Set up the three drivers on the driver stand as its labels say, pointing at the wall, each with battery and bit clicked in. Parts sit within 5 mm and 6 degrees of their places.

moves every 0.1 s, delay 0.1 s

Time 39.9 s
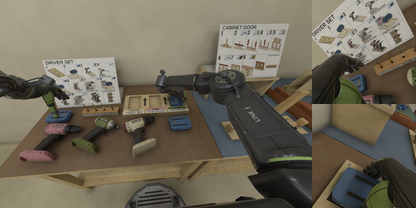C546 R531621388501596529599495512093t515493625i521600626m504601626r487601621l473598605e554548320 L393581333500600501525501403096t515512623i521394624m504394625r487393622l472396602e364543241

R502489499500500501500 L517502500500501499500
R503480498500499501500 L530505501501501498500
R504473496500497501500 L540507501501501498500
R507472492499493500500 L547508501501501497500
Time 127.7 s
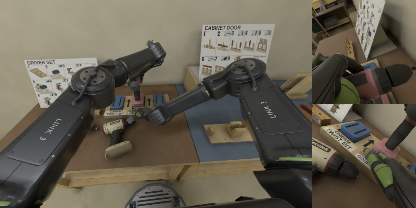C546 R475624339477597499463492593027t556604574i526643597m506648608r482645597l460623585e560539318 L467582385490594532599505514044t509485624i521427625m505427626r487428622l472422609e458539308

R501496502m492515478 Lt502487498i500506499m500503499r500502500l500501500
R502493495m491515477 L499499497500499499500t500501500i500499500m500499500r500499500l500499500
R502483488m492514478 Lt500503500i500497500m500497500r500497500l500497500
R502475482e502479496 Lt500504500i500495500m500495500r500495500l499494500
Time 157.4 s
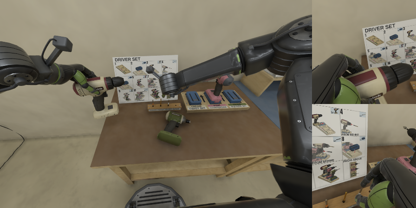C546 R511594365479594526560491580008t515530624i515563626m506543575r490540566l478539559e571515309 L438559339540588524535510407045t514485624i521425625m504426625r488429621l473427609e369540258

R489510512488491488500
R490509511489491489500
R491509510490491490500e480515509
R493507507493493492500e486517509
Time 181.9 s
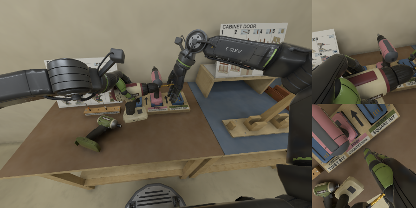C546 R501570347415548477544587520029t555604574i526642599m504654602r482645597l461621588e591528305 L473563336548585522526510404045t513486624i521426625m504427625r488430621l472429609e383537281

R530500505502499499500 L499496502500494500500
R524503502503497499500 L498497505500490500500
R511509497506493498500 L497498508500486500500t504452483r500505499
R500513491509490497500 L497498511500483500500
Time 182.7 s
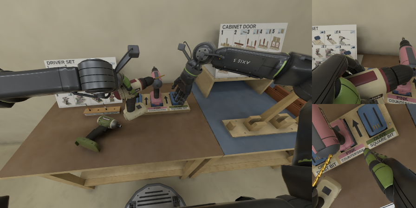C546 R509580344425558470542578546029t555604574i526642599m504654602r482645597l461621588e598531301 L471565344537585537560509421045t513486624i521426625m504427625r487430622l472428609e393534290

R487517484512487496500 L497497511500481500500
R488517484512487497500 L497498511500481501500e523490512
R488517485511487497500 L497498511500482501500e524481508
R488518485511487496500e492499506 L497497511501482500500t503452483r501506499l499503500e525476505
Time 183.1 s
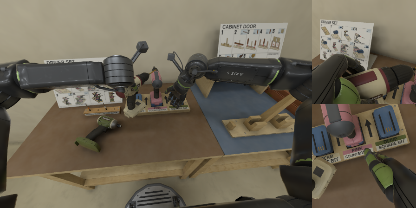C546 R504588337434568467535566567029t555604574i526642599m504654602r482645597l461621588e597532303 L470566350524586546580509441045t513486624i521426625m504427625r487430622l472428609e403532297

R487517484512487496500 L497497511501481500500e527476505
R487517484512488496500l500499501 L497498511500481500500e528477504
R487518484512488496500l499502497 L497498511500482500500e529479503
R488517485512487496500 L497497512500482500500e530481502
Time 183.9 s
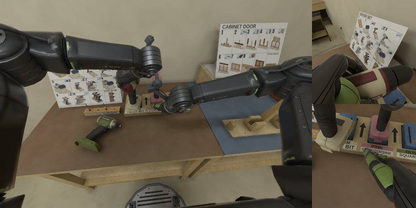C546 R494605325456585472508535593029t555604574i526642599m504654602r482645597l460621588e588533308 L467568363497586551599508493045t512486624i521426625m504427625r487430622l471428609e427516300

R485516488512487497500 L495504517501487500500e521513509
R482516492511487496500 L493507522500491500500e518515508
R479515496511487496500 L492510524500495500500e514516507
R478514500512487496500 L493510522e511515506
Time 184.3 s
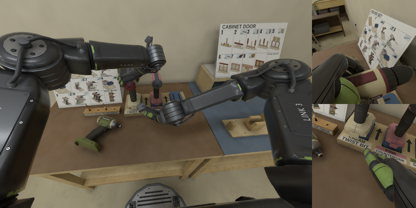C546 R488613322466592479490519598030t555604574i527642599m504654602r482645597l460621588e579537313 L464572372487586549599508511045t512486624i521426625m504427625r487430622l471428609e437521304

R478513501512488497500 L496507514e507510504
R478513500512488497500 L498502506e503506502
R479512501512488497500 L500498500e502502501
R481512501510488497500 Le502500500
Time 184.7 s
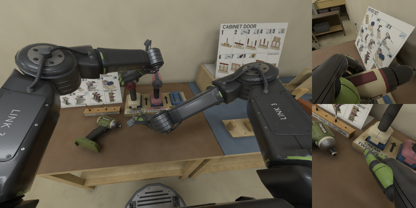C546 R478620323474596490471502596030t555604574i527642599m504654602r482645597l460621588e568541316 L463577378487586549599509511045t512486624i521426625m504427625r487430622l471428609e440526305

R485509500508491497500l500499501 L500495497501500499500
R490505500505495498500l500502497
R495501499503498500500 L500495498
hold
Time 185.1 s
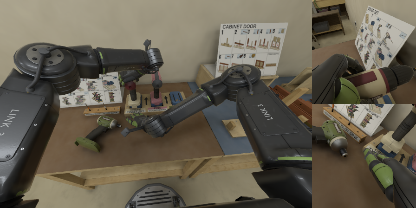C546 R473623324478597497460494592030t555604574i527642599m504654602r482645597l461620589e560544318 L463577378488586550599508511045t512486624i521426625m504427625r487430622l471428609e440526305

R501499499
R501499499500500500500i500502498
Ri500502497
L500496498
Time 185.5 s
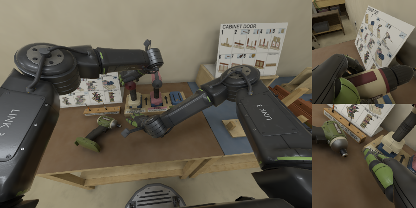C546 R473623324478597497460494592030t555604574i527643598m504654602r482645597l461621588e560544318 L463577378488586550599508511045t512486624i521426625m504427625r487430622l471428609e440526305

L500498500
Ri500499500 L500499501500499500500
Ri500499501 L500500501
L500500501
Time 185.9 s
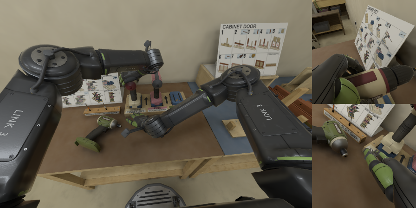C546 R473623324478597497460494592030t555604574i527643597m504654602r482645597l461621588e561544318 L463578379487586549599508512045t512486624i521426625m504427625r487430622l471428609e441527306

L501500501
L501499500e502511504
L501499499500499499500r500507498l501504500
L499500498
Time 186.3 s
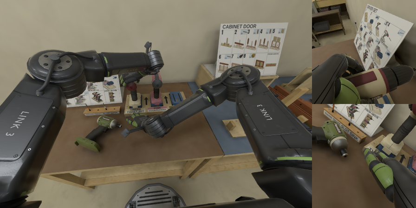C546 R473623324478597497460494592030t555604574i527643597m504654602r482645597l461621588e560544318 L463580380487586549599508512045t512486624i521426625m504427625r487430622l471428609e442530306

L500499498
L500500498
L500500498
L500499498
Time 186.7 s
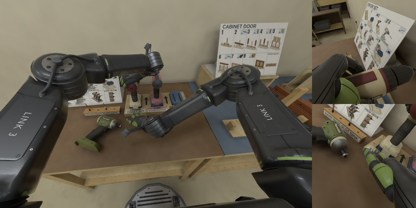C546 R473623324478597497460494592030t555604574i527643597m504654602r482645597l461621588e560544318 L463582380487586549599507513045t512486624i521426625m504427625r486431622l472428609e442531307

L500496498
hold
Rl500499501
Rl499502497
hold
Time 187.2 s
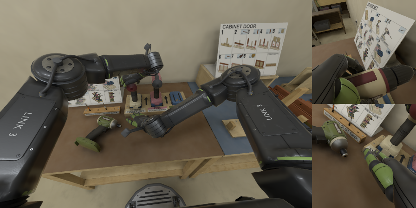C546 R473623324478597497460494592030t555604574i527643597m504654602r482645597l461620589e560544318 L463582380487586549599507513045t512486624i521426625m504427625r486431622l472428609e442532307

hold
R500499499
R500499503 L500496499
R500499508l500502497 L500496500e503507503
R500499514 L500496502e503509503
R500499518 L499496504e503508502
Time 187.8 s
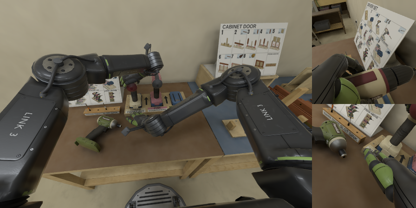C546 R473623326478597497460494592030t555604574i527643597m504654602r482645597l460621588e561544318 L463582381487586549599507513045t512486624i521426625m504427625r486431622l472428609e442533307

R500500520 L499496504501500501500
R500500519501499500500 L499496504
R500499515 L500496503e505508502
R500498510 L500496501500500500500
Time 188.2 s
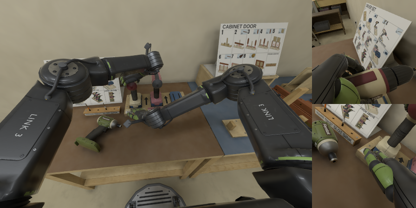C546 R473624334478597497460494591030t555604574i527643597m504654602r482645597l461620588e561543318 L463582383487586549599508513045t512486624i521426625m504427625r486431622l472428609e443535308

R500498505 L499496499
hold
hold
hold
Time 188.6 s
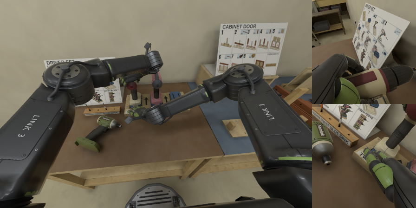C546 R473624337478597497459493591030t555604574i527643597m504654602r482645597l461620588e562543318 L463582384487586549599508513045t512486624i521426625m504427625r486431622l472428609e443537308

R500499500
R499499502 Le501506501
R499499504 L500496499
R499499504 L499496499t503452483l500503500
R500499504 L500496499
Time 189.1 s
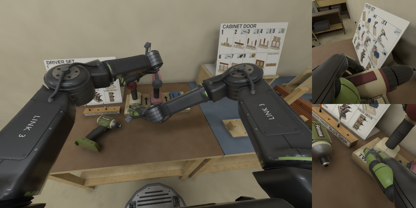C546 R472624339478597497459493591030t555604574i527643597m504653602r482645597l461621588e561542318 L462581384487586549599508513045t512486624i521426625m504427625r486431622l472428609e443538308

R500499505m500501498
R500499506m499501498 L500496499
R500500506m498502497
R500500506
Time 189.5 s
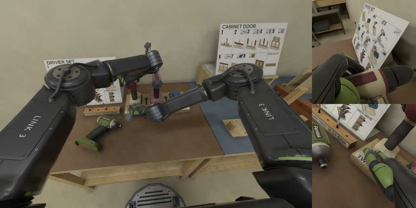C546 R472623341478597498459493591028t555604574i527643597m507649606r482645597l461621588e561542319 L462581385487586549599508513045t511486624i521426625m504427625r486430622l471427609e443538309

R500500506m496504495 L500496499
Rm495506494
Rm494508492
Rm494509491
Rm493509490
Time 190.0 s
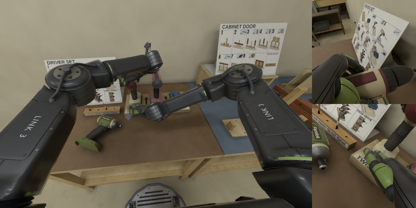C546 R472624342477597498459492591027t555604574i527643597m507647608r482644598l461621588e561543319 L462581385487586549599508513045t511486624i521426625m504427625r486430622l471427609e443538309

Rm493510490
R501500505m493510489
R501500506m492511488
R501500507m492512486
R501500508m492513485l500499501
Rm491513483l499502497
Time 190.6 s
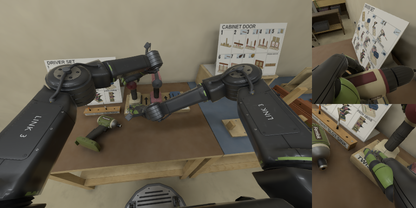C546 R471624342477597498458492590027t555604574i527643597m506647609r482645598l461621588e561543319 L462581386487586549599508512045t511486624i521426625m504427625r486430622l471427609e443539309

Rm491514482
Rm491515481
Lt505452483r501506498l499504500
R502499506m490515479 L499499499t503463490i500519495m501510497r501505499l499503500
R502497501m490516478r501500500l500502497 Lt501487499i500506499m500503499r500502500l500501500
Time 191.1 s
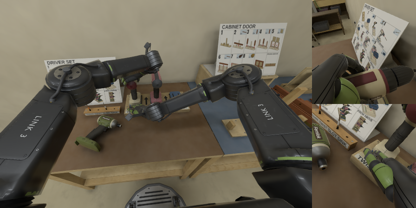C546 R471624342477597498458492590027t555604574i527643597m506647609r482645597l460621588e561543319 L462581386487586549599508512045t511486624i521426625m504427625r486430622l471427609e443539309

R503493495m490516477 Lt500501500i500499500m500499500r500499500l500499500
R503484488m490515477 L500499499t500503500i500496500m500496500r500496500l500496500
R503475483m493512479 Lt500504499i500494500m500494500r500494500l500494500
R502466479m504498503e503472495 Lt503512499i500483500m500483500r500481499l499481499
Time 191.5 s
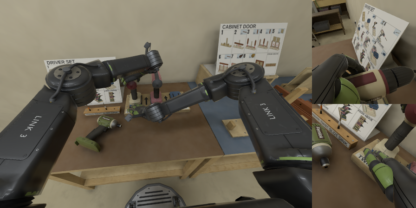C546 R472621339478597498459493591034t555604574i527643597m497662590r483645597l461620588e562541318 L462581385487586549599508513050t510490624i521425625m504425625r487429622l471426609e443538309

R502459483m508494511 Lt504521499i500475500m500475500r501478501l501475495
R500462488m508492514 Lt504516500i500480500r501478500l501478493
R500472491m504494509 Lt502508500r501486499
R500485495m502494507 Lt501500501l500496498
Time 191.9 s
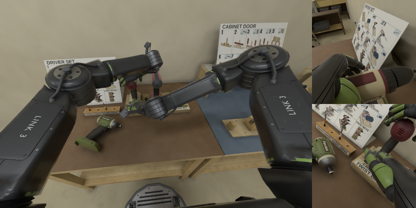C546 R473606332478597498460493591033t555604574i527643597m503659594r483645597l461620588e564529316 L462581385487586549599508513093t514508624i521400626m504402626r487406623l472401605e443538309

Ll500501500
Lr500499500l500502501
Rm500500501
Ll500501501
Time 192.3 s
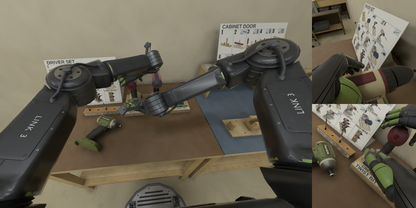C546 R473602331478597497460493591030t555604574i527643597m505653601r483645597l461620588e564526315 L462581385487586549599508513095t515508624i521398626m504399625r488399621l472399604e444538309

Ll500501500
Rt503498501i500499502m500499501
Rt518482511i498491509m500493506r500498502l500499500
Rt522454529i497482517m499483514r501489510l501499501
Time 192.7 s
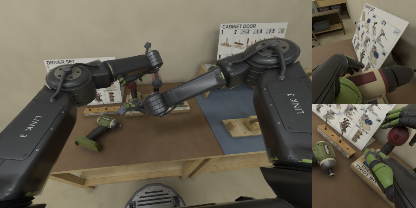C546 R473602331478597497460493591031t557603575i526643598m505653603r483645597l461620588e564526315 L462581385487586549599508513095t515508624i521398626m504399625r488398622l473402606e443538309

Rt502426543i495468523m499467519r503476519l505494506
Rt459410541i496474517m499469515r504469520l508491508
Rt444427523i498484509m500474508r503479512l509490509
Rt452456506i499491504m500484504r502486506l505494505 Ll499496498
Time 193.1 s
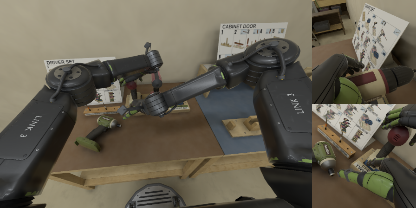C546 R473602331478598497460493591070t565534618i522615620m504623622r485623615l466613596e564526315 L462581385487586549599508513095t515508624i521398626m504399625r488398622l473403606e443538309

Rt477480498r501492503l503495503
R500499499t491491497
R503499499500501500500t496503500i500494502m500493500r500492501l501495503 L500496497
R508499499499504500500t497506501l501496502 L501492494
